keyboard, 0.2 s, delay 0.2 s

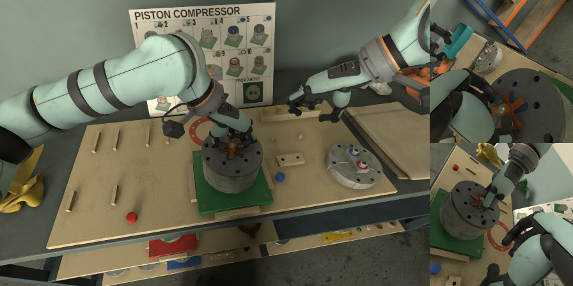R 177 261 270, 0 100 0, -95 -1 32, 18, tips 14 18 90, 14 61 91, 5 37 63. L 36 325 249, -2 100 0, -100 -2 -3, 6, tips 14 -26 90, 15 -53 91, 6 -36 55. Base. Head -1 37. Camera 460, 0 78 63, 100 0 0

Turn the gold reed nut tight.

L> a1 q24 z2
